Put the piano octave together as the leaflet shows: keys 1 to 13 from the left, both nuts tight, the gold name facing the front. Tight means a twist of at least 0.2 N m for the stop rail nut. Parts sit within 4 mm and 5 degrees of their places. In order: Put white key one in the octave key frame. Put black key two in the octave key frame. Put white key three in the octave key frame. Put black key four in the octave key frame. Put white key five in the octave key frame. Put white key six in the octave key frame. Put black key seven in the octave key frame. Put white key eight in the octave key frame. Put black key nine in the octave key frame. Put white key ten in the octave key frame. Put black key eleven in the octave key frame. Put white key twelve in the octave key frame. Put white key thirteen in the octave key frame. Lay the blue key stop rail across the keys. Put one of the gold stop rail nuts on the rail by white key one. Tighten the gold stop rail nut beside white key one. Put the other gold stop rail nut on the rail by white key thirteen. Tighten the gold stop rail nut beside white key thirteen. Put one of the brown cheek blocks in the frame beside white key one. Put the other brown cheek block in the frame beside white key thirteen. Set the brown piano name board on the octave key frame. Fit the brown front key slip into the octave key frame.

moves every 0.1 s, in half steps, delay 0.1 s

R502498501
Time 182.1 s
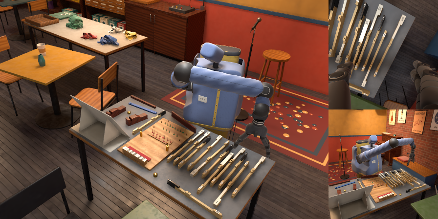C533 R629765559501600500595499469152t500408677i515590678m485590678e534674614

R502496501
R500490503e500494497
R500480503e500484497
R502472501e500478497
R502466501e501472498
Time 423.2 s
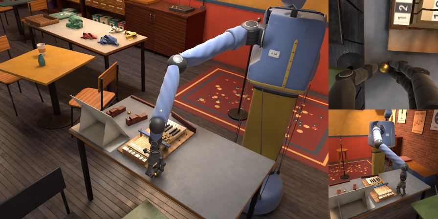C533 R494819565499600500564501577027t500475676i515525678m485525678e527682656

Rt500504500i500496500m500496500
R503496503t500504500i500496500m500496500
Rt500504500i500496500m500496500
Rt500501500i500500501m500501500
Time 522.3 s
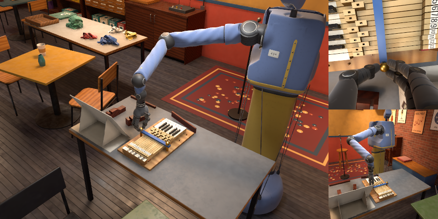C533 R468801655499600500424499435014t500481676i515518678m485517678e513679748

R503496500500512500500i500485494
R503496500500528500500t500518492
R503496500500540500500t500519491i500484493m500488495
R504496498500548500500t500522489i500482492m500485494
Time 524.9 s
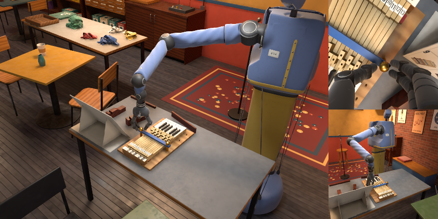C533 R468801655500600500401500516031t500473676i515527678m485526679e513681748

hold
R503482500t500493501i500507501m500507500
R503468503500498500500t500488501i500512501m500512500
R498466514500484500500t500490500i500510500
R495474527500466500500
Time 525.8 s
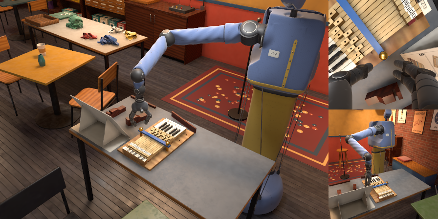C533 R466795663500600500403500476054t500461676i515537678m485538679e514675754

R484500558500418500500
R484500558500418500500
R483500559500418500500
R486500559500418500500
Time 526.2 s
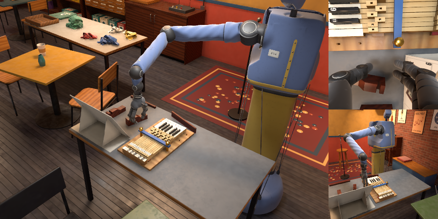C533 R461796676500600500435500424054t500461677i515537678m485537678e515670762

R484500558499420502500
R484500558499420502500
R483500559500418500500
R484500558500418500500
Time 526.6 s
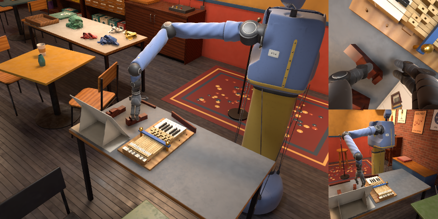C533 R458797687500600500485500401054t500461677i515537678m485537678e517665769

R485500553500424500500
R486500549502434501500
R491498535500452503500
R496496520499472502500
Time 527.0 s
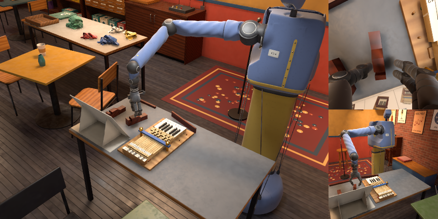C533 R454798700500600500544500410054t500461677i515537678m485537678e518662773

R502496510500486500500
R503498503
hold
hold
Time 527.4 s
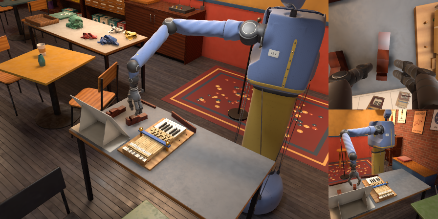C533 R453798703500600500560500420054t500461677i515537678m485537678e519661775

hold
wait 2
R500506503
R499518502
R499532502
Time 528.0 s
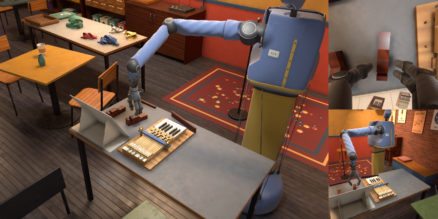C533 R453799703500600500560500420054t500461677i515537678m485537678e519661774

R500540503500502500500
R502534501
R503522500
R504508501
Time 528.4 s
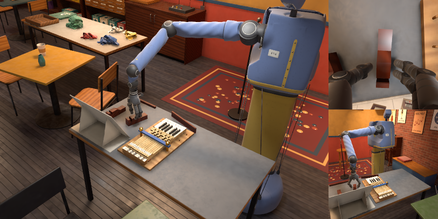C533 R452808704500600500559500420054t500461677i515537678m485537678e518665771

hold
R502496501
hold
Rt500505500i500495500m500496500
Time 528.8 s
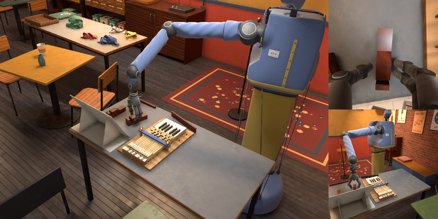C533 R452809704500600500559500420054t500461677i515537678m485537678e518666771

hold
Rt500505500i500495500m500496500
Rt500505500i500495500m500496500
Rt500505500i500495500m500496500
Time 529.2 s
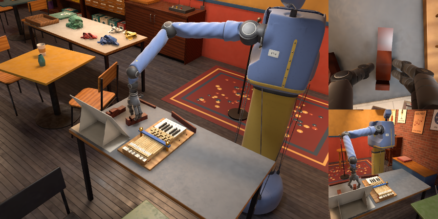C533 R452809704500600500559500420045t500466677i515533678m485534678e518666771

Rt500505500i500496500m500496500
Rt500505500i500501500m500496500
Rt500501500i500499500m500501500
Rt500509497i500492498m500494498
Rt500517494i500485496m500487497
Rt500524491i500480494m500481495
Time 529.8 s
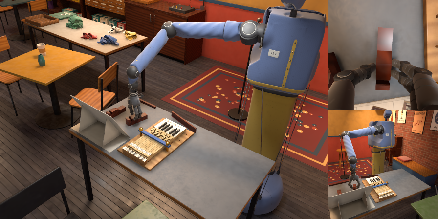C533 R452809704500600500559500420036t500471676i515529678m485530678e518666771

Rm500482495
Rt500524491i500480494m500482495
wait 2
R504482501
R504464501
R502442501
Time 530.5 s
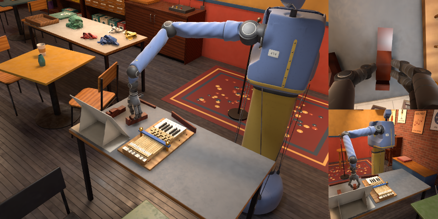C533 R452807704500600500559500420034t500472676i515528678m485529678e518665772

R503428500
R503436500
R503458500
R502480501
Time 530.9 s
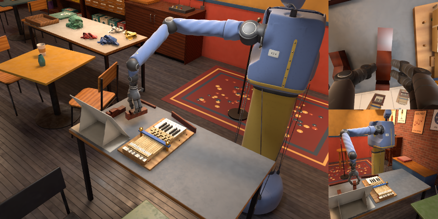C533 R452795704499600500559500420034t500472676i515528678m485529678e519660776

hold
hold
hold
R504494501
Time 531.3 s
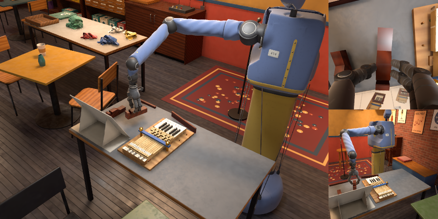C533 R452794704500600500559500420034t500472676i515528678m485529678e519659776

hold
hold
hold
R506480500
R511468496500498500500
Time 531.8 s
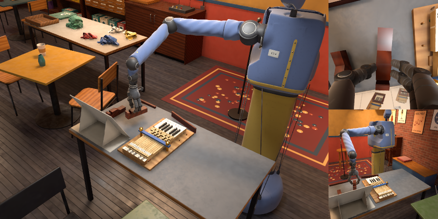C533 R452794704500600500559500420034t500472676i515528678m485529678e519659776

R530468484
R554480465500496500500
R578488446500494500500
R599494435500492500500
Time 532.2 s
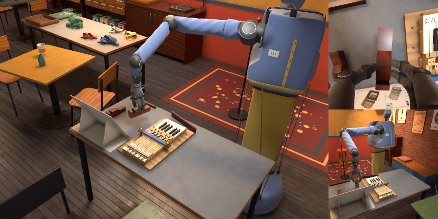C533 R460789698499600500561500421034t500472676i515528678m485529678e520657778

R607496431500492500500
R606494430500492497500
R608494427500492497500
R608496430498492499500e488524468
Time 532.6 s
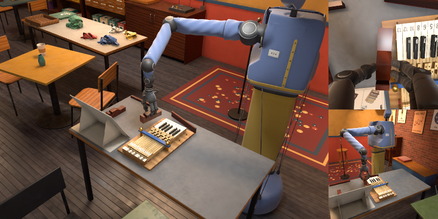C533 R483788682499600500566500425034t500472676i515528678m485529678e519658776

R608496430498490499500e486522464
R607494429498492499500
R614494424501492498500
R611494427501490498500
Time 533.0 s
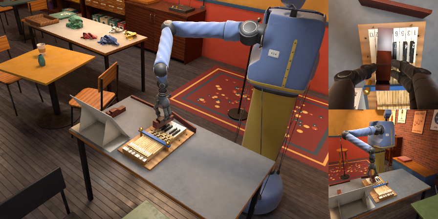C533 R506788666499600499571500429034t500472676i515528678m485529678e517664769

R608496430500490497500
R603496433498492499500
R590500443500494500500
R569506457501496498500
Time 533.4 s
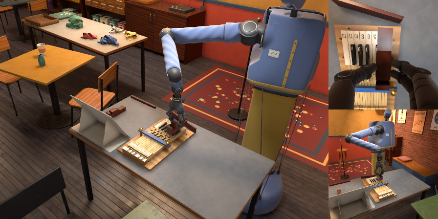C533 R526788652499600499575500433034t500472676i515528678m485529678e513673755

R541518474
R519524490498498499500
R506514500
hold
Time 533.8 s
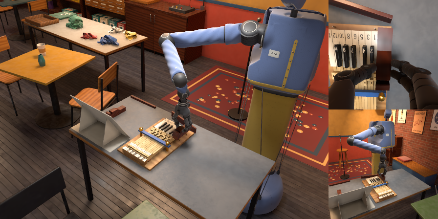C533 R536793646500600499576500435034t500472676i515528678m485529678e513680747

R502496501500500500500
hold
hold
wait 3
R504502498502500501500
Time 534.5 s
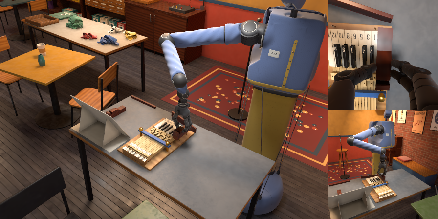C533 R536793646500600499576500435034t500472676i515528678m485529678e513680747

R504510495
R503520497
R503526500e501506493
R503526500
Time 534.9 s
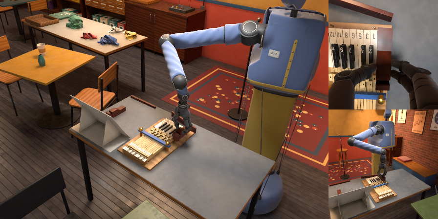C533 R536796645500600500576500435034t500472676i515528678m485529678e513682745

R503524500500502500500
R503522503
R503514503500500500500
R503506500
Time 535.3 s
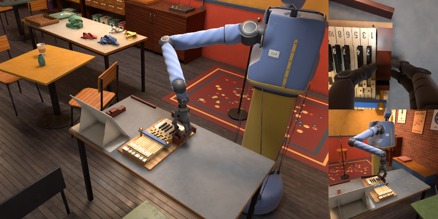C533 R536803645500600501576500435034t500472676i515528678m485529678e513684744

R503500500
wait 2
R503496500t500512496i500490497m500490497
Rt500501500i500499500m500499500
Rt500499500i500501500m500502500
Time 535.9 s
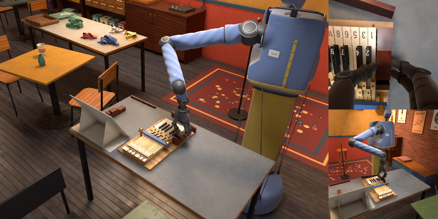C533 R536804645500600501576501435034t500472676i515528678m485529678e513684743

Rt500498500i500503500m500503500
Rt500498500
Ri500502500
Ri500501500
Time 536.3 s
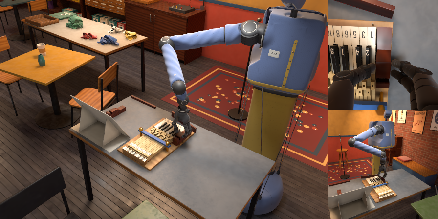C533 R536804645500600501576500435040t500469677i515531678m485532678e513684744

Rt500500499
hold
Rm500499500
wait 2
R504482501
R504464501
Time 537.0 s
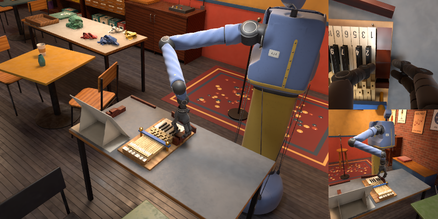C533 R536804645500600501576500435041t500468676i515532678m485532678e513684744

R502438501t500499501
R500422500
R503432500m500501500e495466503
R503454500t500499500e494468498
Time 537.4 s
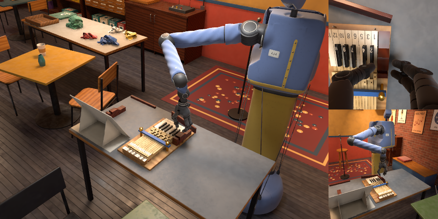C533 R536792645500600500576500435042t500467677i515532678m485531678e513680746

R503476500e497482497
hold
hold
hold
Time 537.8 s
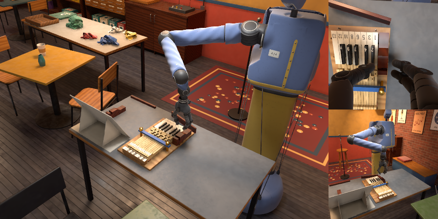C533 R536786645500600500576500435043t500466677i515532678m485532678e512675745

hold
R502496504 B500500501
R501496511 B501500503
R502496523500502500500 B503499507
R499498531500504500500 B504499510
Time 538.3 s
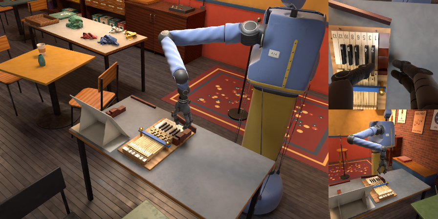C533 R536786646500600500576500435043t500466677i515532678m485532678e512675745

R498498538500506500500 B505498513
R498496548500508500500 B507498515
R498498557500508500500 B508498518
R499498560500508500500 B508498520
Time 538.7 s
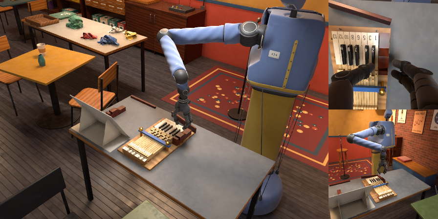C533 R536786646500600500576500435043t500466677i515532678m485532678e510671744

R497496564500508500500 B509498521
R498496567500508500500 B509497521
R498496567500508500500 B509497522
R496496565500508500500 B509498522
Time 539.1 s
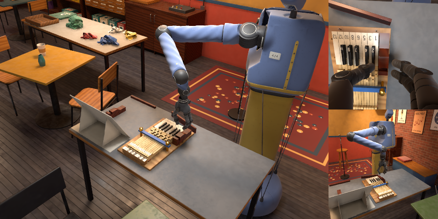C533 R536786646500600500576501435043t500466677i515532678m485532678e507665742

R497498561500508500500 B509498520
R498496554500508500500 B508498518
R498496551501506498500 B507498517
R498496546501506498500 B506498515
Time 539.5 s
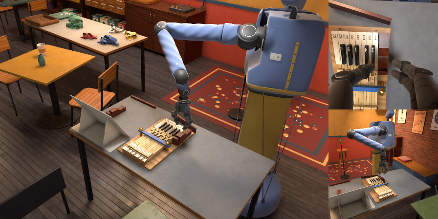C533 R536786645500600501576501435043t500466677i515532678m485532678e505657738

R498498536 B505499511
R502498525500502500500 B504499508
R504496514 B502499505
hold
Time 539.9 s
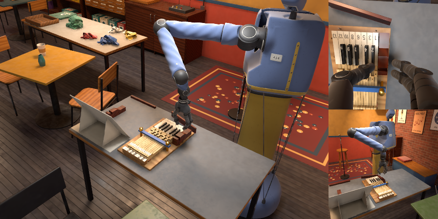C533 R536786645500600501576501435043t500466677i515532678m485532678e504652735

hold
R491498508t500498500i500502500m500502500
R474500517t500495500i500506500m500505500
R451502535t500495500
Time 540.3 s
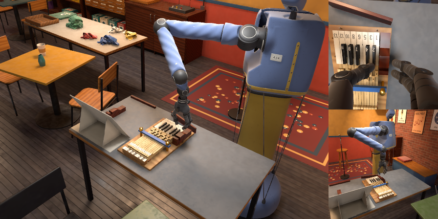C533 R534787646500600501576501436045t500465677i515533678m485533678e504651735

R431504546
R415506558i500501500
R405506563
R401506565e520462547
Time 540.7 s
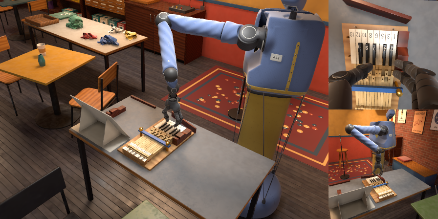C533 R517788657500600501576501436054t500461677i515538678m485537678e507643744

R401506565
R401506565
R404506565499500502500
R404508565
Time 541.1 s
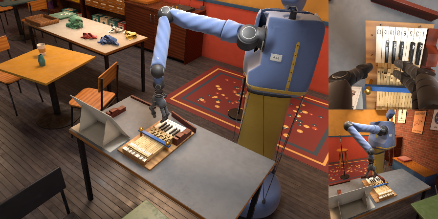C533 R495790672500600501577500436054t500461677i515538678m485537678e511635752

R402506564e507492514
R401506565
R402506564
R404508565
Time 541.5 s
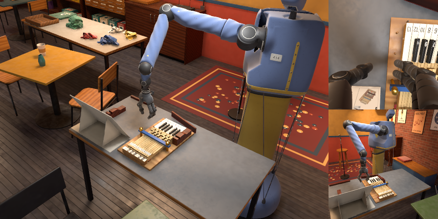C533 R473793686501600500577500436054t500461677i515538678m485537678e513632755

R401506565
R402506564
R402508564e487528481
R402508564e486534477
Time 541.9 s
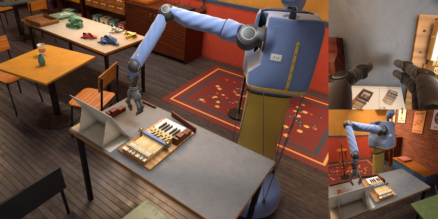C533 R450795701501600500577500436054t500461677i515538678m485537678e512632753

R402506564e482538469
R404506565
R407506562499500502500
R412506559
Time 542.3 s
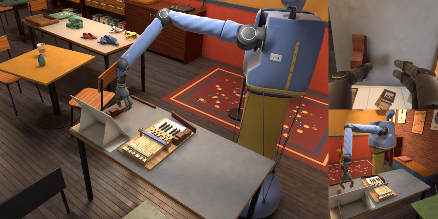C533 R431797713501600500577499436054t500461677i515538678m485537678e509638749

R421504551
R444502537
R470500522
R490498512
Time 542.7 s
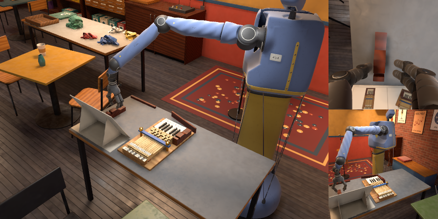C533 R412799725501600499577499436054t500461677i515538678m485537678e506647741

R500496503
hold
hold
hold
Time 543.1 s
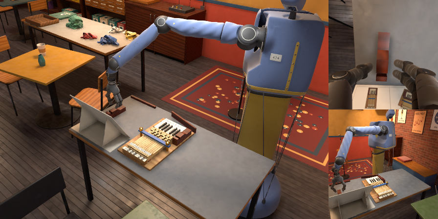C533 R411798726500600500577500436054t500461677i515538678m485537678e506648740

hold
R503498500
R504498498
hold
hold
